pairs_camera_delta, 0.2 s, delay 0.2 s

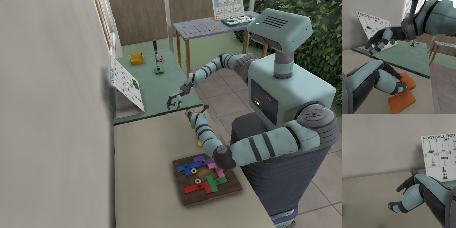R 14 -30 1155, -10 98 -16, -97 -6 22, 20, tips 13 17 105, 13 62 105, 5 36 63. L 142 -2 1181, 49 1 87, 83 29 -47, 3, tips 13 -29 104, 13 -50 105, 6 -38 53. Base. Camera 848, -10 -76 -64

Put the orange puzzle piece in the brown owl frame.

R: position x=+0 y=+0 z=-1 rotation rx=+0.1 ry=+0.0 rz=+0.0 grip=-1 thumb thumb_x=+0 thumb_y=+0 thumb_z=+0 index index_x=+0 index_y=+0 index_z=+0 middle middle_x=+0 middle_y=+0 middle_z=+0 | L: position x=+3 y=+39 z=-78 rotation rx=+0.0 ry=-6.5 rz=-5.8 grip=-3 thumb thumb_x=+1 thumb_y=-10 thumb_z=-3 index index_x=+2 index_y=+8 index_z=-2 middle middle_x=+0 middle_y=+0 middle_z=+0 | base forward=+0 left=+0 turn_left=+0.0
